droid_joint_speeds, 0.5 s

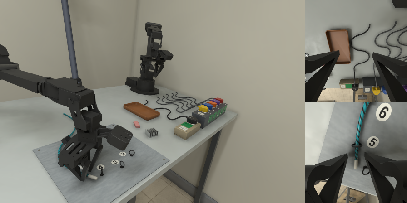R joints 26 59 34 0 84 -12, 599 -208 18, 5 3 -100, -61 80 0, 34. L joints 39 -10 110 0 79 37, 296 278 177, 1 -1 -100, 3 100 -1, 66. Camera 946 -368 368, -65 68 -34, 68 72 13

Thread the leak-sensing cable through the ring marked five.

[0.01, 0.04, -0.06, -0.04, 0.11, 0.03, 0.49, 0.00, 0.00, 0.00, 0.00, 0.00, 0.00, 0.00]
